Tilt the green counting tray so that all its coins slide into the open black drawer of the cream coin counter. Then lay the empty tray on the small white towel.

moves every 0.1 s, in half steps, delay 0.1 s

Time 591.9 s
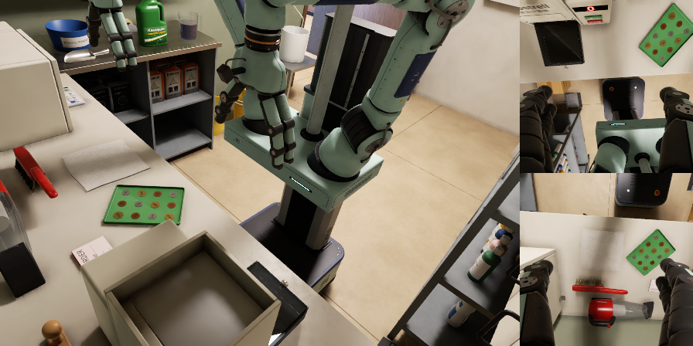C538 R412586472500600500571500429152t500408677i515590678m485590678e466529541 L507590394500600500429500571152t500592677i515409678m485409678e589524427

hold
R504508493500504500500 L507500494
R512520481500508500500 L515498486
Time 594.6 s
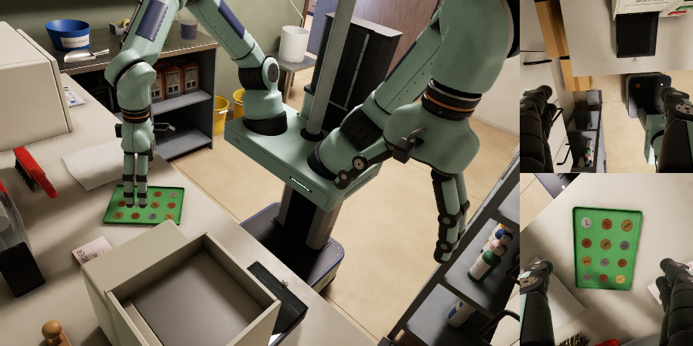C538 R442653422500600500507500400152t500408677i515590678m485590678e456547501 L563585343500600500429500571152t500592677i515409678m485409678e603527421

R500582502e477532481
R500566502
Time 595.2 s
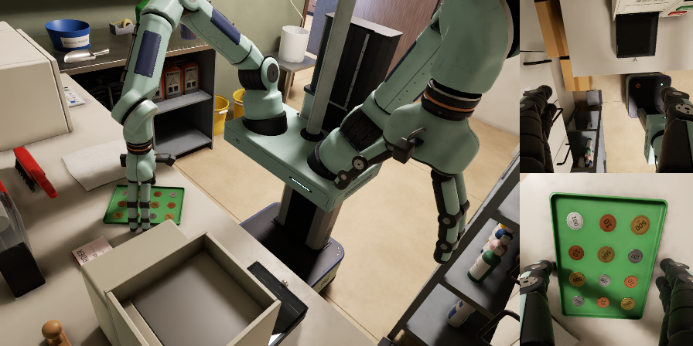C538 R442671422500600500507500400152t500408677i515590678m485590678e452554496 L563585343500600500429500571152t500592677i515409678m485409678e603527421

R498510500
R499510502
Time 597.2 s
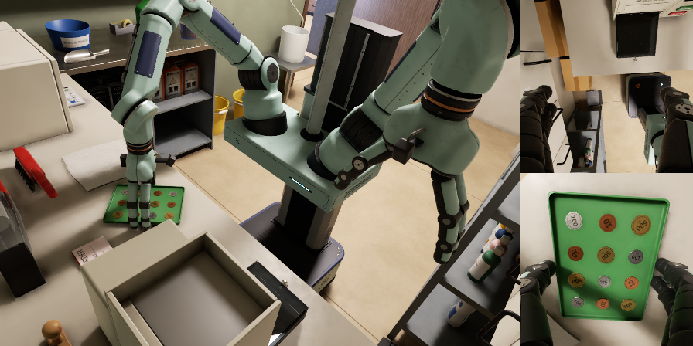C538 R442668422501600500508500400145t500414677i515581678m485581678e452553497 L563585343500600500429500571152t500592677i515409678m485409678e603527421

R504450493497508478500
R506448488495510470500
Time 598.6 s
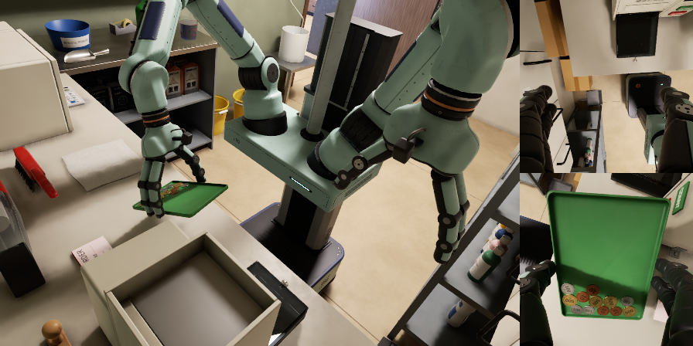C538 R471644404528592471443492418145t500414677i515581678m485581678e458543505 L563585343500600500429500571152t500592677i515409678m485409678e603527421

R562482467495538497500
R563480463493536496500
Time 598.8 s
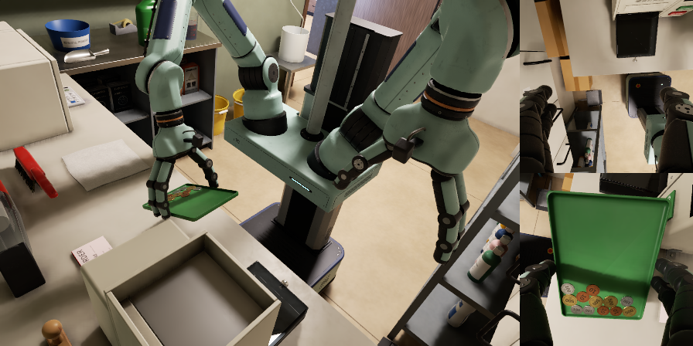C538 R478642401524591466432491427145t500414677i515581678m485581678e463540504 L563585343500600500429500571152t500592677i515409678m485409678e603527421

R558480460491536496500t500515504i500487503m500487503
R554482461490536494500
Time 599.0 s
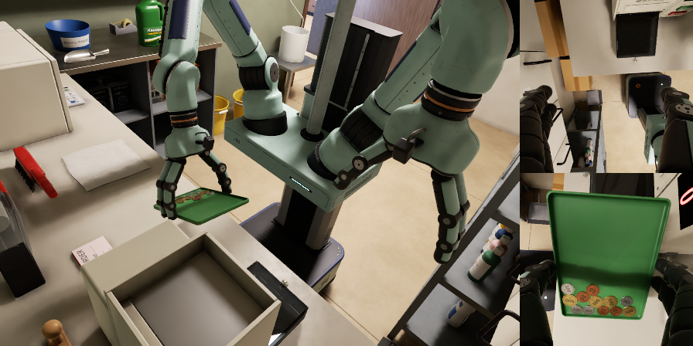C538 R484640396521589460423490437145t500414677i515581678m485581678e469537503 L563585343500600500429500571152t500592677i515409678m485409678e603527421

R553482461488534493500
R549484464486534491500
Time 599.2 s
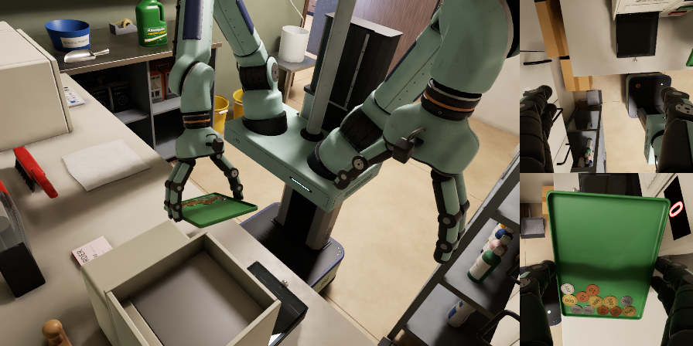C538 R490638392518587454415491448145t500413677i515580678m485580678e474535501 L563585343500600500429500571152t500592677i515409678m485409678e603527421

R545484465486534491500
R546484467484532491500
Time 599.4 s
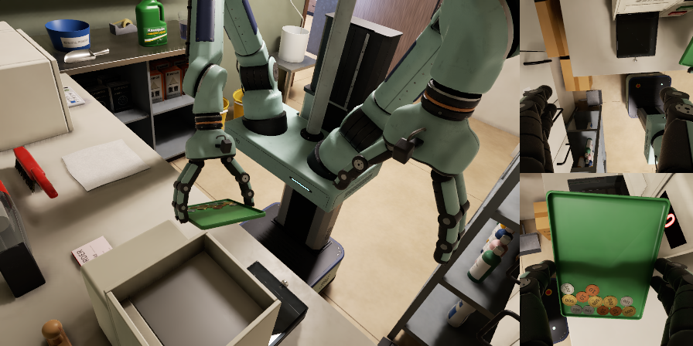C538 R494637388515584448409491460145t500413677i515580678m485580678e479533500 L563585343500600500429500571152t500592677i515409678m485409678e603527421

R546484467484532491500
R542488470484530491500e565484489
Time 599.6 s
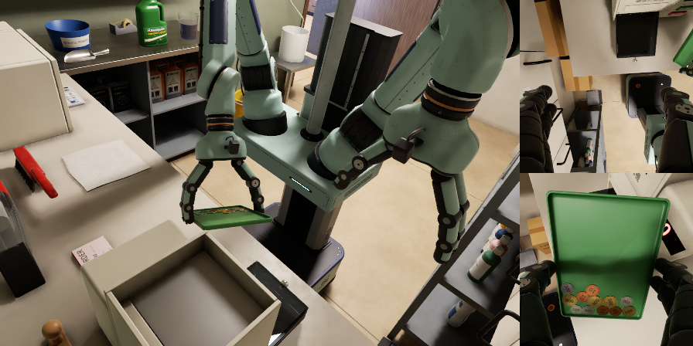C538 R499635384511580441404493472145t500413676i515580678m485580678e487531499 L563585343500600500429500571152t500592677i515409678m485409678e603527421

R539490472484528491500
R537490473484526493500
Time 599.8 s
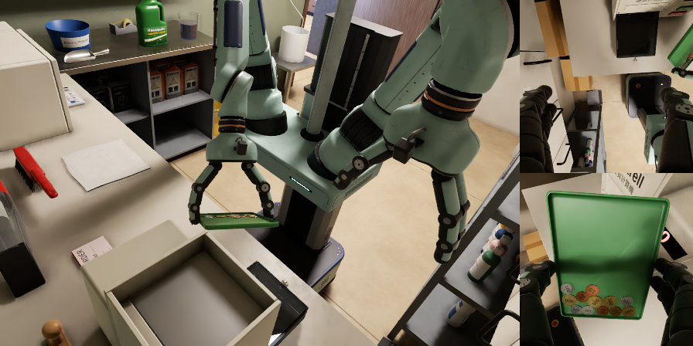C538 R503634381507576436402495482145t500413676i515580678m485580678e493530498 L563585343500600500429500571152t500592677i515409678m485409678e603527421

R539490472484526493500
R540490470482526494500
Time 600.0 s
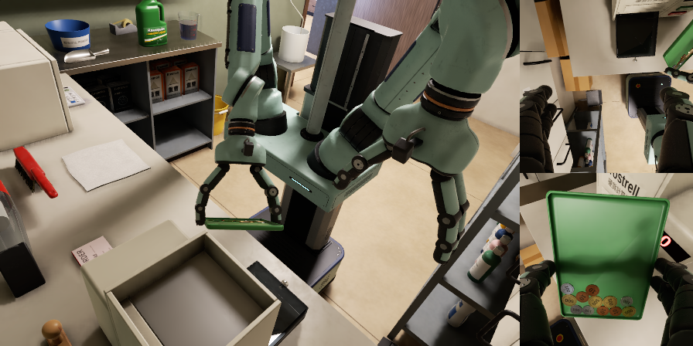C538 R507633377503573431400497492145t500413676i515580678m485580678e503529496 L563585343500600500429500571152t500592677i515409678m485409678e603527421

R539490466478526493500
R541490464475526491500
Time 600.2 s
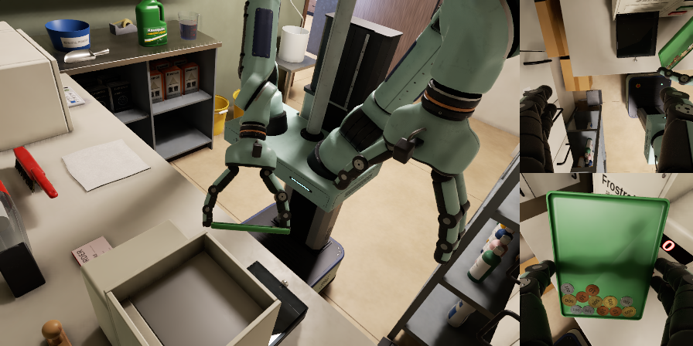C538 R511632374499567426400500501145t500413676i515580678m485580678e514529494 L563585343500600500429500571152t500592677i515409678m485409678e603527421

R538492460473526492500
R533492455472526494500
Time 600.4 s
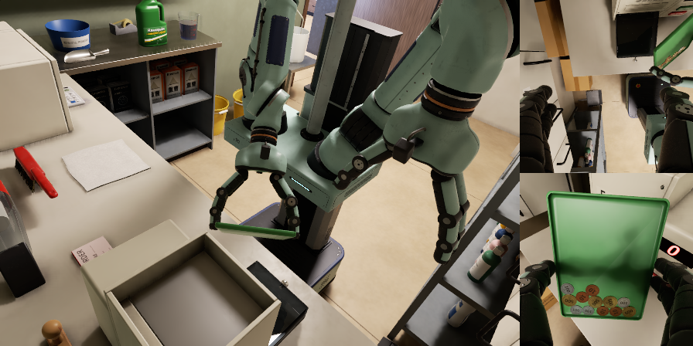C538 R515630369494560420401504511145t500413676i515580678m485580678e525531492 L563585343500600500429500571152t500592677i515409678m485409678e603527421

R528494454470524495500
R526494453470522493500
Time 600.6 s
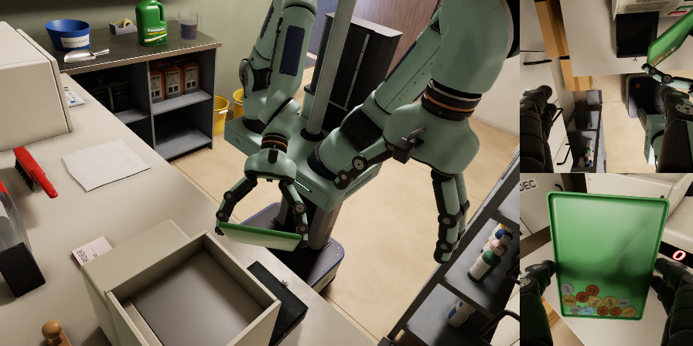C538 R518629364488552415402508519145t500413676i515580678m485580678e536535489 L563585343500600500429500571152t500592677i515409678m485409678e603527421

R523496449468520493500
R519498450470518495500
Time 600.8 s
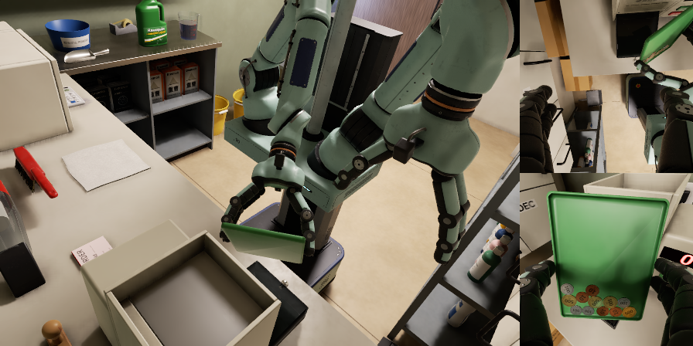C538 R521628359483542411404514525145t500413676i515580678m485580678e545540486 L563585343500600500429500571152t500592677i515409678m485409678e603527421

R514500462476514495500
R509498475483510498500
